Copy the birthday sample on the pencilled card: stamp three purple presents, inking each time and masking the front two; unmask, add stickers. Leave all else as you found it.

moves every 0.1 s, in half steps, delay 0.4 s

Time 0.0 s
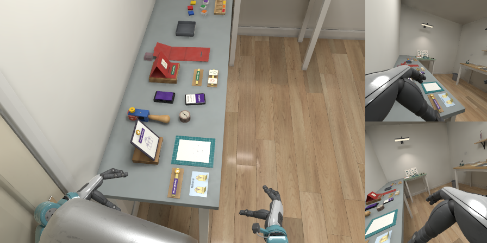C552 R549749357449556565575492566096t515488623i521606624m504606625e553736238 L439733360580560503489520403096t515512623i521394624m504394625e396742271

hold
B500499502
B500495506
B501489511
B501483517
B501478522
B502474528
B503469533
B503464539
B504460543
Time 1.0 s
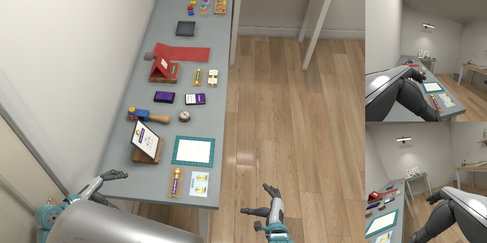C552 R550749359447556564573492568096t515488623i521606624m504606625e558736240 L440733359580560505491520402096t515512623i521394624m504394625e400742268

B504455548
B505451552
B505448556
B506444560
B507441563
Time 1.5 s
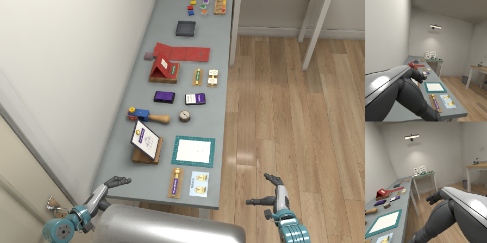C552 R554749369438556556563492577096t515488623i521606624m504606625e578736252 L445733354578560517505520402096t515512623i521394624m504394625e418742258

B507438566
B507435569
B508433572
B508432574
B509430575
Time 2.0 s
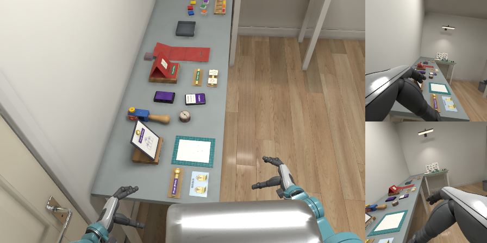C552 R558749385428556541544492589096t515488623i521606624m504606625e607736276 L455733346572560534527520406096t515512623i521394624m504394625e450742247

B509429576
B509428577
B509428578
B509428578
B509428577
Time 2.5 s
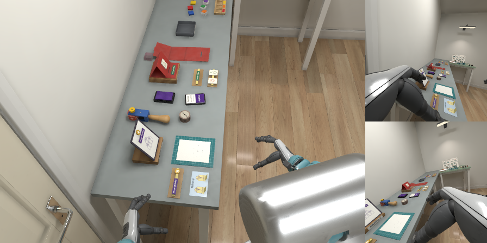C552 R558749404420556521521492598096t515488623i521606624m504606625e635736315 L468733341562560550550520415096t515512623i521394624m504394625e492742244

B508429576
B508431575
B508432573
B508434571
B507436568
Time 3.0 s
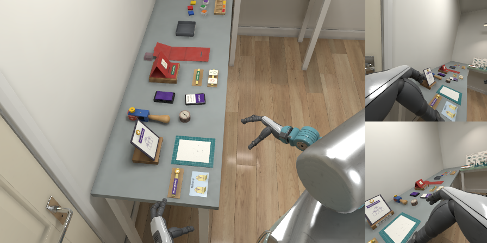C552 R551749429417556494488492599096t515488623i521606624m504606625e652736364 L487733340542560568574520436096t515512623i521394624m504394625e536742254

B507439565
B506442562
B506445559
B505448556
B505452551
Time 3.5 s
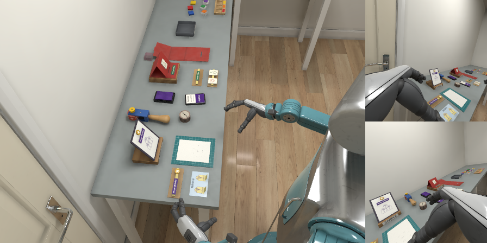C552 R539749447422556471461492592096t515488623i521606624m504606625e654736413 L502733343522560577589520459096t515512623i521394624m504394625e574742274

B504457546
B504461542
B503466537
B502470532
B502475527
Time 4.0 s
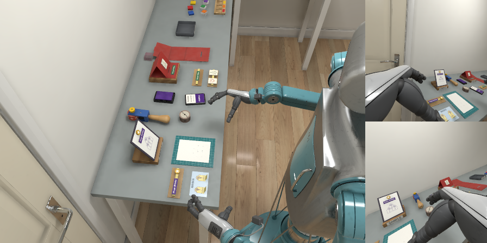C552 R527749457430556456443492582096t515488623i521606624m504606625e646736450 L512733348505560580596520478096t515512623i521394624m504394625e598742298

B501480521
B501486515
B500491510
B500495505
B500494504
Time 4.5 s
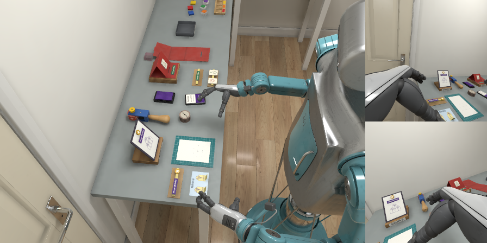C552 R518749463437556446432492573096t515488623i521606624m504606625e636736472 L518733353494560580598520492096t515512623i521394624m504394625e610742314

B501486509
B501474517
B502461525
B503451531
B503444536
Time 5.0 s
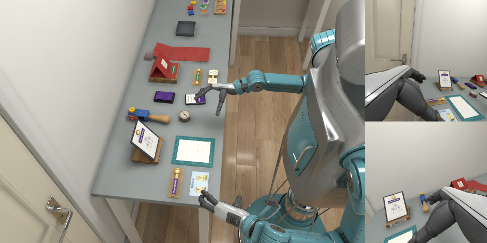C552 R515749464439556444428492569096t515488623i521606624m504606625e633736478 L520734355490560579598520497096t515512623i521394624m504394625e613742319

B503440540
B504438541
B504437541
B504439540
B504443537
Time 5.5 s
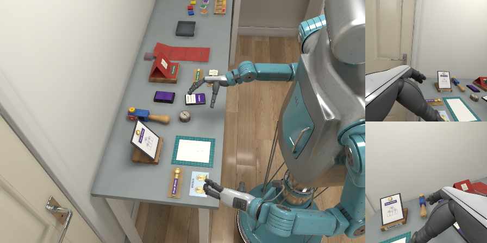C552 R508749476445556438422492562096t515488623i521606624m504606625e625736501 L524734367482560578598520507096t515512623i521394624m504394625e620742341

B503450533
B502459527
B502470520
B501482513
B500493505
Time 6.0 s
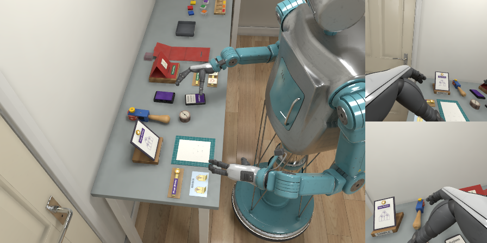C552 R496749491455556431414492550096t515488623i521606624m504606625e607736535 L528733386471560574596520521096t515512623i521394624m504394625e627742377

hold
hold
hold
hold
hold
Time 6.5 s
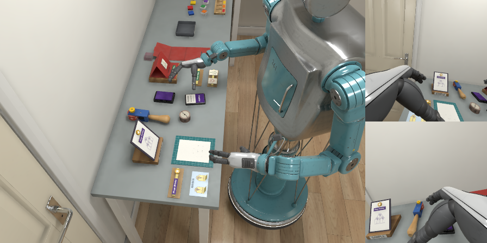C552 R488750499461556427410492543096t515488623i521606624m504606625e597736549 L529733397466560572594520528096t515512623i521394624m504394625e628742392

hold
hold
Ri499500500m500493500
Ri497500500m500467494
Ri495500500m501445473
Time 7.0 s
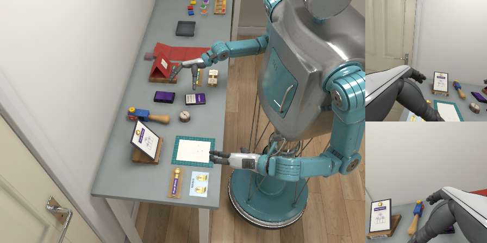C552 R489749498460556427410492543096t515488623i521606624m504606625e597736549 L529733396466560572594520528096t515512623i521394624m504394625e628742392

Ri495500500m502450457
Rm502473461
hold
Rm500497492
Rm500500495
Rm500500496
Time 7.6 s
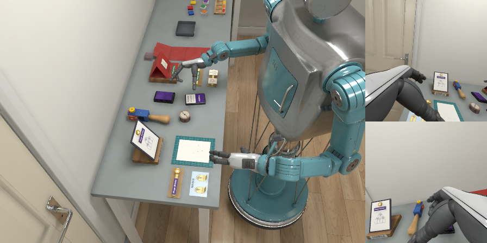C552 R489749498460556427410492543079t515488623i517605624m505559609e597736549 L529733396466560572594520528096t515512623i521394624m504394625e628742392

hold
Li499500500m500510500
Li497500500m500534493
Li495500500m501554471
Li495500500m502548457
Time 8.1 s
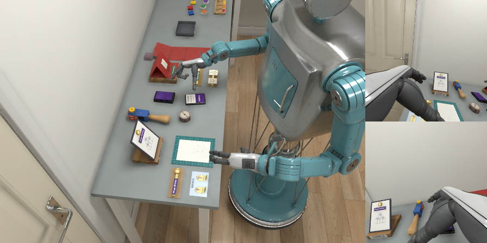C552 R489749498460556427410492543072t515488623i515605624m506544575e597736549 L529734396466560572594520528096t515512623i521394624m504394625e628742392

Lm502526462
Lm501508480
Lm500502493
Lm500500495
hold
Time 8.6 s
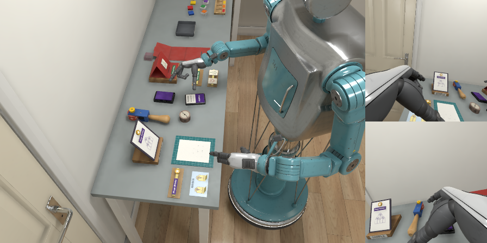C552 R489749498460556427410492543072t515488623i515605624m506543574e597736549 L529734396466560572594520528073t515512623i516395624m505453590e628742392

R497498508501502499500t500504501i500491502 Lt500496501i500509502
R490494530501510496500t500509502i500485502 L496500501501504501500t500491502i500515502e499498484
R481490555502520493500t500511501i500484501 L490498501501506501500t500489501i500516501e496496473
R472486580504526490500t500513500i500489500 L484498501500510503500t500487500i500511500e491496465
R468484596507530487500t500510500i500497500 L482498501501512504500t500490500i500510500e485496464
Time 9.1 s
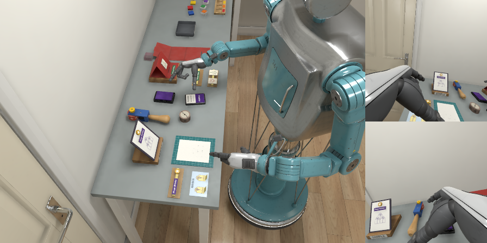C552 R489749499460556427410492543071t515488623i515605624m506543574e597736549 L529734396466560572594520528072t515512623i515395624m506456575e628742392

R465484601506534486500t500510500i500496500 L482498501501514504500t500489500i500512500
R465484601506534486500t500504500i500494500m500500499 L480498500501514504500t500488500i500511500
R465482601506534486500t500499500i500501500m500501500 L479498495501514504500t500490500i500512500
R465482601507534487500t500502500i500499500m500501500 L477496494501514504500t500490500i500512500
R465482599507534487500t500509499i501491499m500500499e448494512 L476496490501514504500t500491500i500512500
